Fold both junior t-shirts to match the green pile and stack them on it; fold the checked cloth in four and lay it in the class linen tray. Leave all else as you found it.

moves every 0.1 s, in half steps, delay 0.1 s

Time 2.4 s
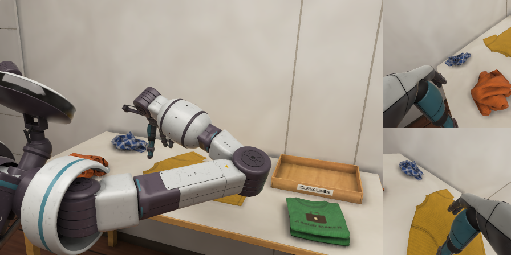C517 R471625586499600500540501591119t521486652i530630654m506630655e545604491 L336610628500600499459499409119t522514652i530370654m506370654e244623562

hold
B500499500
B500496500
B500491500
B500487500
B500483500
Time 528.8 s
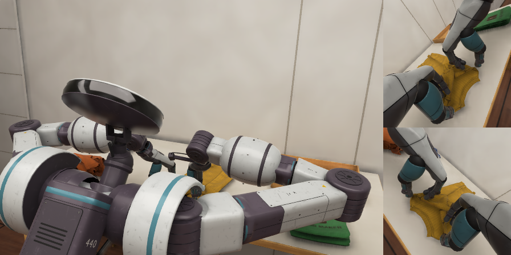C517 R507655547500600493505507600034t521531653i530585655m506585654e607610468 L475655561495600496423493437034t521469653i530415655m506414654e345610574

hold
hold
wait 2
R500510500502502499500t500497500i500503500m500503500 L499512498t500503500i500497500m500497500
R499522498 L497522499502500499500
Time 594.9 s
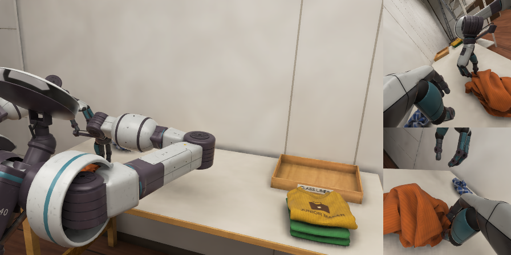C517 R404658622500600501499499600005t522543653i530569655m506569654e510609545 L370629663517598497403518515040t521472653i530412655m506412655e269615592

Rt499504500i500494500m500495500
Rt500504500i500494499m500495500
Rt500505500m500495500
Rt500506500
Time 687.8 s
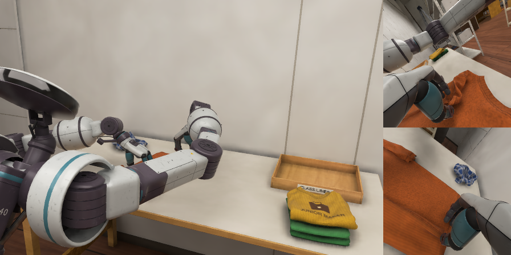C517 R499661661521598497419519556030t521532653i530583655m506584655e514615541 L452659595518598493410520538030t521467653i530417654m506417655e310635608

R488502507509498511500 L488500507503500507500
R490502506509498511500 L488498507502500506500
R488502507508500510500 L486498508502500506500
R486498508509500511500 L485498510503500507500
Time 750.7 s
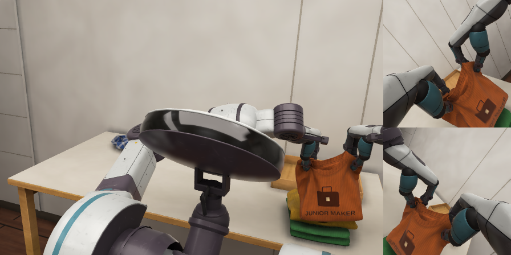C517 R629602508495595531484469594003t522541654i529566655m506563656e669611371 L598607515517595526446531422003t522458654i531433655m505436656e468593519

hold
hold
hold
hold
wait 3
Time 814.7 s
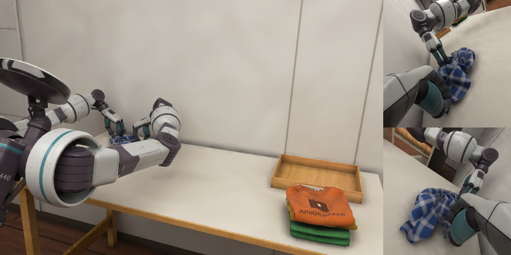C517 R434666715497600502409496541006t522547651i529573653m506574653e475629599 L391666742504600499404504528002t522450650i530430653m506425653e312628660

Rm500501501 Lt499508502i500497501
Lt500506502i500498501
Rt500497501i500499500m500500501 Lt500503501i500501500m500501500
R503512501t500504499i500495499m500497500 Lt501496499i500505498m500504499
Rt501512496i500490496m500495498 L500510504t501488496i500509496m500506498
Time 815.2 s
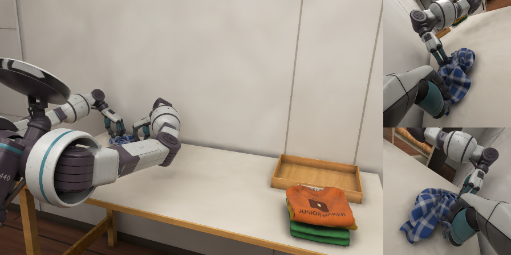C517 R434666715497600502409496541007t522546651i529574654m506574654e475629599 L391666742504600499404504528005t522452651i530429654m506425654e312628660

R503510501t502515495i500489496m500494498 Lt502486495i500510496m500506498
L503508501t501488496
hold
R501508502i500492497 Lt501488496
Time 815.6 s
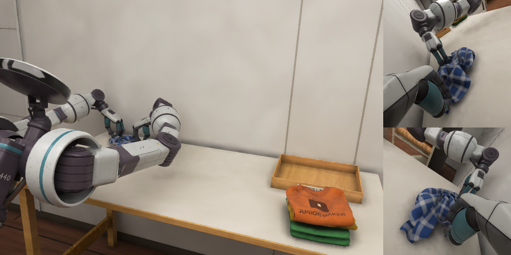C517 R435666715497600502409496541000t522551650i529570653m506568652e475629599 L391666742503600499404504528000t522449650i530432653m506431652e312628660

Rt502512496i500491497m500498500 Li499509497m500502500
hold
Lt501488496
Rt502512496i500490497m500497499 Li500510497m500503499
R501510502 Lt502487496
Rt502513495 Li500511496
Lt501486495
Ri499490496 Li500511496m500503499
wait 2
Li499511496
hold
R503508501 L503506501t501485495
R502502499 L502500499i500511496m501503499
R501494497 L501494497i500512496
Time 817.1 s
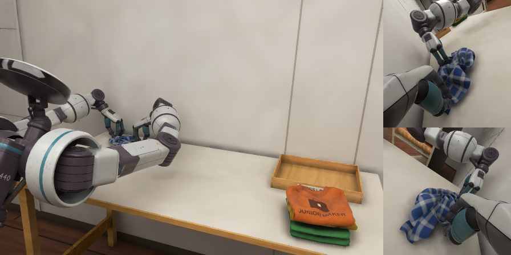C517 R435666715497600502409496541000t522551651i530569653m506566652e475629599 L391666742504600499404504528000t522449651i530432654m505433652e312628660

R500486496 L500486496
R500478494 L500478494t502486494i499513495m500504499
R500478494 L500476494t502485494
R500480494 L498478494
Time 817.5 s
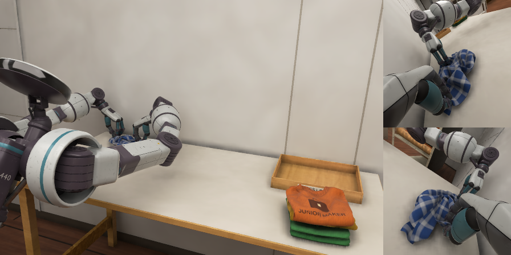C517 R435663714497600501409497541000t522551651i530569653m506566652e477628598 L391663741503600499404504528000t521447651i531434654m506433653e310627660

R500480494 L499480496
R500480496 L500482496
R500482496 L500484496
R500488496 L499488496i499510496
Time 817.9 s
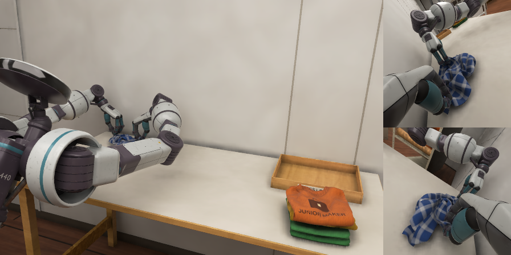C517 R435659713497600501409497541000t522551651i530569653m506566652e478627598 L391658740503600499404504528000t521445651i530436653m506434653e309626660

L499494498
hold
hold
hold
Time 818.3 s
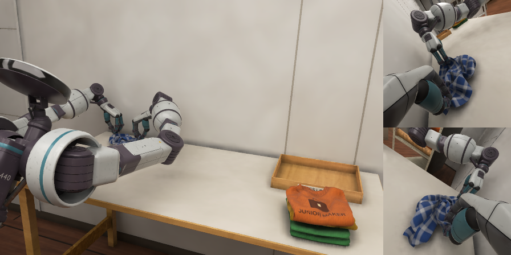C517 R435657713497600501409496541000t522551651i530569653m506566652e478626597 L391657740503600499404504528000t520445651i530435654m506434653e309626660

hold
hold
hold
hold
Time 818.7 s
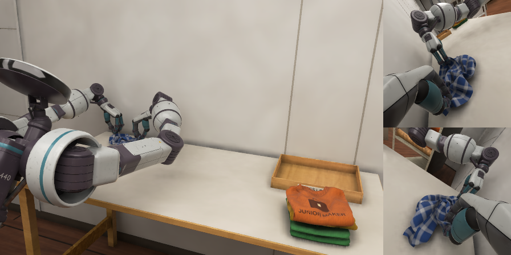C517 R435657713497600501409496541000t522551651i530569653m506566652e478626597 L391657740504600499404504528000t520445651i530435654m506433653e309626660

hold
hold
hold
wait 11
Lm500503499
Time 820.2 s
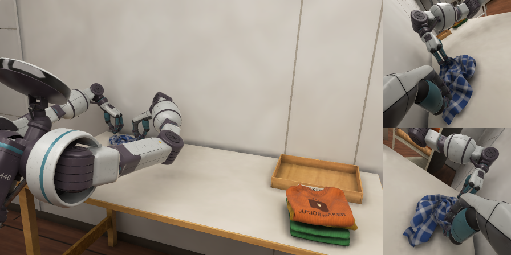C517 R435657713497600501409496541000t522551651i530569653m506566652e478626597 L391657740503600499404504528000t519444650i530435654m506435653e309626660

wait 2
L503500503t504492497i499507497m500500499
L504500505t503511502i500490501m500486502
L505498507501500502500t503528504i501474502m499471502
L504498509t503535504i501467502m500474502
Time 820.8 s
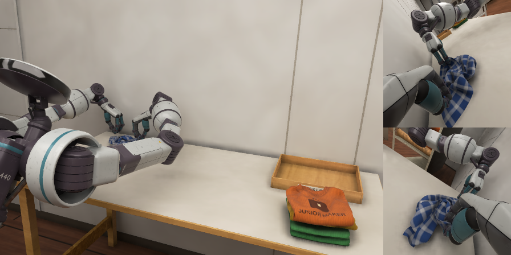C517 R435657713497600501409496541000t522551651i530569653m506566652e478626597 L392657740504600499404504528000t519445650i530434654m506432653e310625660

L506498509501500502500t500531501i499474500m501483500
L506498509i499487499m501489499
L506498509501500502500
L506500509501500504500
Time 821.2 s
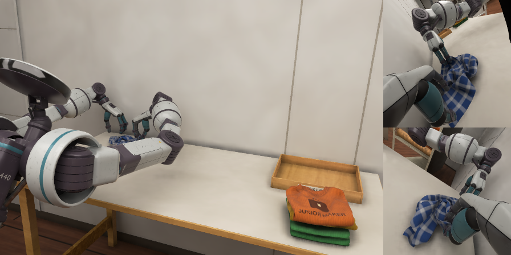C517 R435657713497600501409496541000t522551651i530569653m506566652e478626597 L393656742502600499404503528058t521482653i530401655m506404655e313623661

L505500507
L504498505
L501498504
L501500502
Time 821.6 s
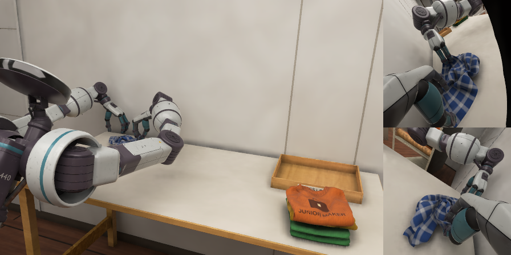C517 R435657713497600501409496541000t522551651i530569653m506566652e478626597 L394656744501600499404501528064t521485653i530400655m506400654e317622661

hold
hold
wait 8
L501506502
L501512502501500502500
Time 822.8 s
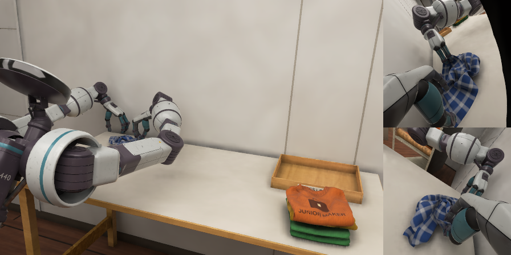C517 R435657713497600501409496541000t522551650i530569653m506566652e478626597 L394656744501600500404501528064t521485653i530400655m506400654e317621661

L503518501
L503520501
L501520502
L501520502
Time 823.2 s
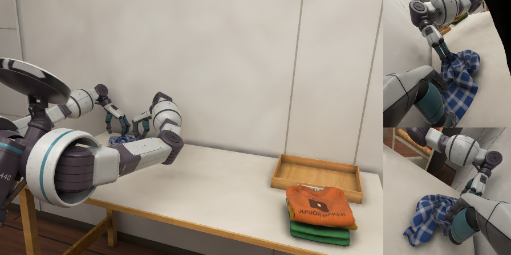C517 R435657713497600501409496541000t522551650i530569653m506566652e478626597 L394660744500600500404500528064t521485653i530400655m506400654e318623661

L501518502501500502500
L501516502
L501508502
hold
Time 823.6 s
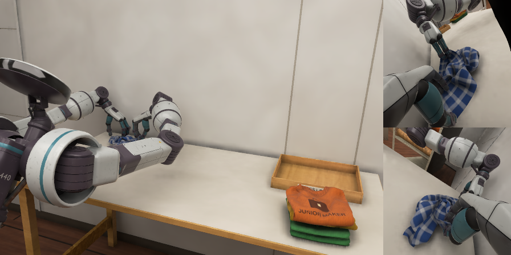C517 R435657713497600501409496541000t521551650i530569653m506566652e478626597 L394664745499600500404499528064t521485653i530400655m506400654e318624661

hold
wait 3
L500504500
L500506500
L500506500
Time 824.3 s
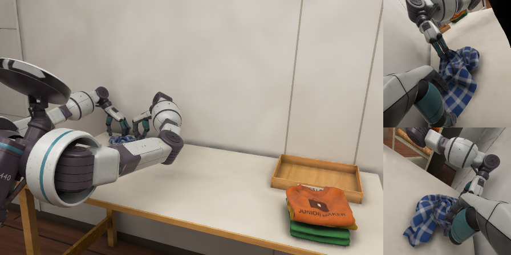C517 R435657713497600501409496541000t521551650i530569653m506566652e478626597 L394664745499600500404499528064t521485653i530400655m506400654e319624661

L500506500
L500506500
L500506500
L500508500
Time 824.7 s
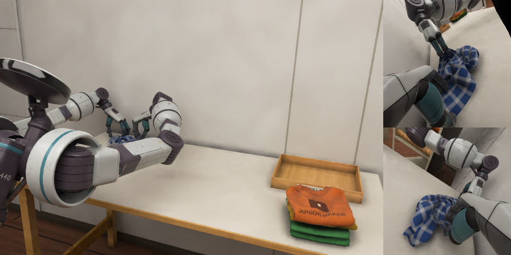C517 R435657713497600501409496541000t521551650i530569653m506566652e478626597 L394665745499600500404499528064t521485653i530400655m506400654e318625661

hold
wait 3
Lt500495500i500503500m500503500
Lt500494500i500505500m500505500
Lt500494500
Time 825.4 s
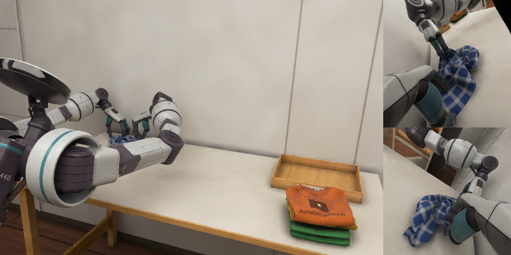C517 R435657712497600501409496541000t521551650i530569653m506566652e478626597 L394665745500600500404500528063t521484653i530400654m506400654e318625660

Lt500496500i500505500m500505500
Lt500496500i500505500m500504500
L498508501i500505500m500504500
Lt500497500i500505500m500504500
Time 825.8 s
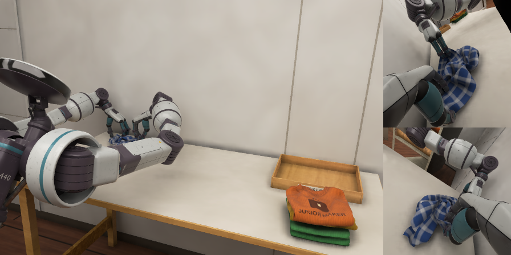C517 R435657712497600501409496541000t521551650i530569653m506566652e478626597 L394665745500600500404500528052t521478653i530404655m506406654e319625660

Lt500497500i500505500m500504500
Lt500497500i500505500m500504500
L499510503t500497500i500505500m500504500
Lt500496500i500505500m500504500
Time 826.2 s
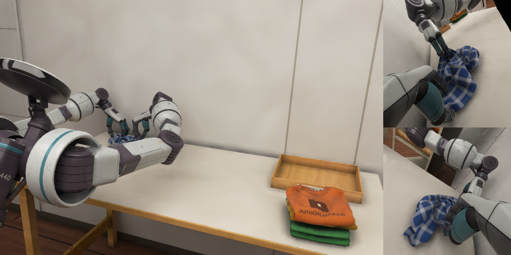C517 R435657712497600501409496541000t521551650i530569653m506566652e478626597 L394665745500600500404500528045t521474653i530408655m506411654e318625660

L498508501i500505500m500504500
Lt500496500i500505500m500504500
Lt500496500i500505500m500504500
Lt500496500i500505500m500504500
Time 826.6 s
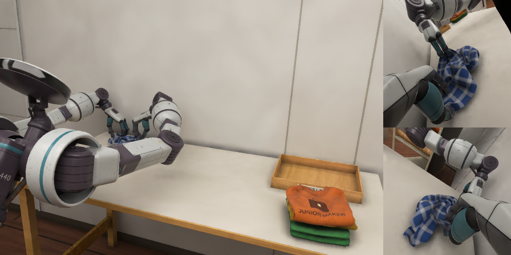C517 R435657712497600501409496541000t521551650i530569653m506566652e478626597 L395665745500600500404500528036t522471653i530412655m506416654e319625660

Lt500496500i500505500m500504500
Lt500496500i500505500m500504500
Lt500496500i500505500m500504500
Lt500496500i500506500m500505500
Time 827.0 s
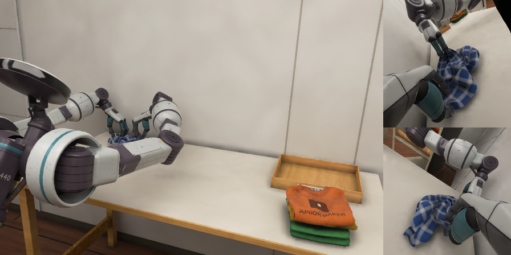C517 R435657712497600501409496541000t521551650i530569653m506566652e478626597 L394665745500600500404500528027t522466653i530416655m506420654e319625660

Lt499496500i500506500m500505500
Lt499496500i500506500m500505500
Lt500496500i500506500m500505500
Lt500496500i500506500m500505500
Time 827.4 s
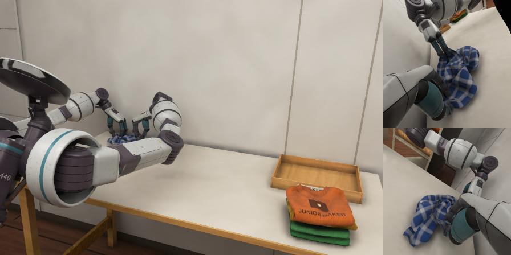C517 R435657712497600501409496541000t521551650i530569653m506566652e478626597 L394665745500600500404500528017t521462653i529422655m506426654e319625660

Lt500495500i500506500m500505500
Lt500495500i500506500m500505500
Lt500495500i500506500m500505500
Lt500495500i500507500m500506500
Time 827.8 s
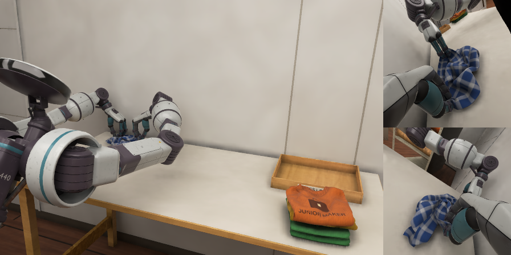C517 R435657712497600501409496541000t521551650i530569653m506566652e478626597 L394665745500600500404500528006t522457653i529429655m506431655e319625660

Lt500495500i500507500m500506500
Lt500493499i500508498m500506499
Lt500492498m500503498
L497510503t501483495i500511496m500506497
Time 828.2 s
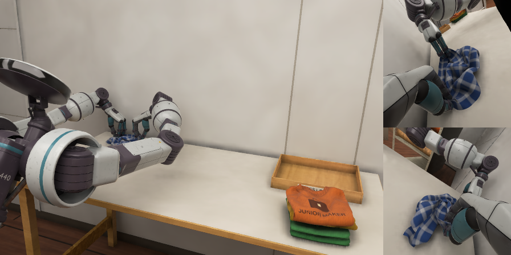C517 R435657712497600501409496541000t521551650i530569653m506566652e478626597 L395665745500600500404500528000t522456655i530435655m506436656e319625660

Lt502474491i499515494m501509495
Lt502472490i499516493m501510495
L498508501
hold
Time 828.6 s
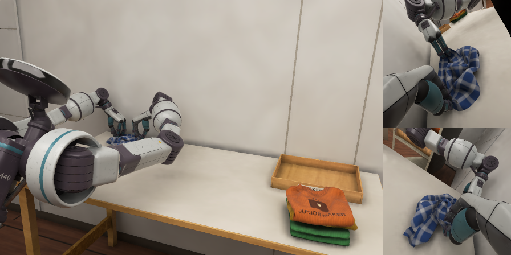C517 R435657712497600501409496541000t521551650i530569653m506567652e478626597 L394665745499600500404499528000t521456655i529437655m506436655e319625661

Lm500509496
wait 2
L499510503
hold
L499508503
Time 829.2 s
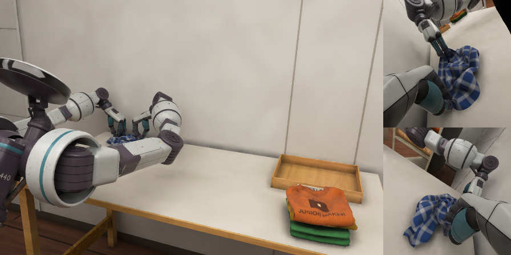C517 R435657712497600501409496541000t521551650i530569653m506567652e478626597 L394665745499600501404499528000t521455654i529435656m505437655e319625660

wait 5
L498510501
hold
hold
L499508503
hold
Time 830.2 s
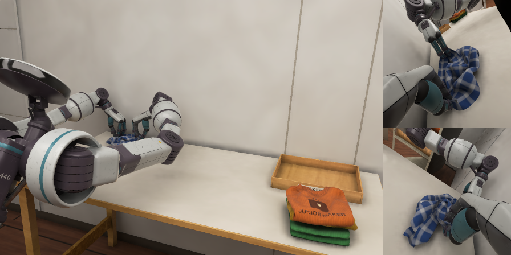C517 R435657712497600501409496541000t521551650i530569653m506567652e478626597 L394665745499600501404499528000t521455654i529435656m505437655e318625660

hold
hold
L499510503
hold
hold
L499508503
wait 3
L498510501
hold
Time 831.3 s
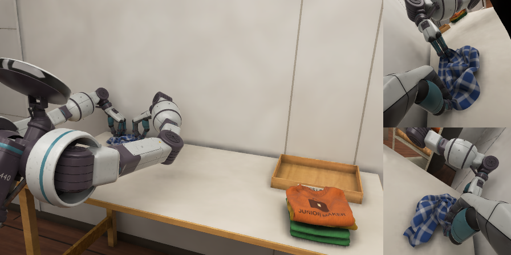C517 R435657712497600501409496541000t521551650i530569653m506567652e478626597 L394665745499600500404499528000t521455654i529435656m505437655e319625661

hold
hold
R503496501 L498500501
R503492501499502498500 L499492498
R504486500 L500478494
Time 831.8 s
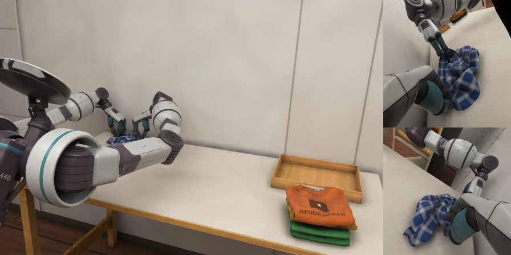C517 R435656713497600501409497541000t521551650i530569653m506567652e478626597 L394665745499600500404499528000t521455654i529435656m505436655e318625661

R507480497499502498500 L499466492499498498500
R509472496499504498500 L499454487
R511468496499504498500 L500448485500498500500
R512464493499504498500e513476495 L501444482500498500500
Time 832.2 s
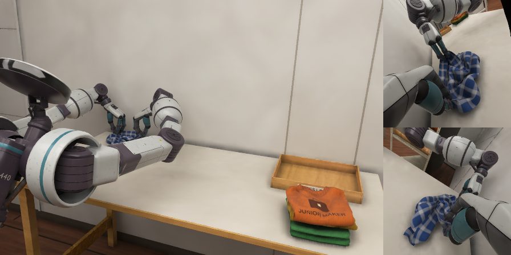C517 R437652712498600501410498543000t521551650i530569653m506567652e479624597 L394657742500600500404500527000t521454654i529435656m505438655e316624661

R513460490499506498500e517474493 L500444478498498501500
R514454486500506500500 L499444477498498501500
R517450483500506500500 L501442476500496500500
R519450477 L502444473e479482502
